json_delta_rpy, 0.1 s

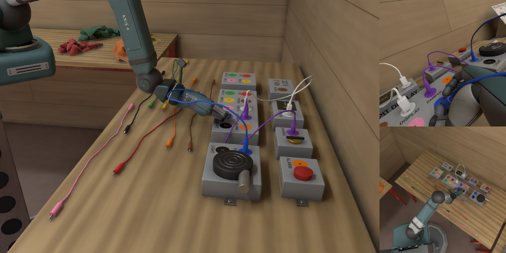R 486 -480 54, 85 -16 -50, -19 -98 0, 12, tips 18 28 107, 18 66 108, 6 43 74. Base. Camera -131 -1153 481, 52 72 -46, 81 -59 0

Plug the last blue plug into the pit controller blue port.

{}
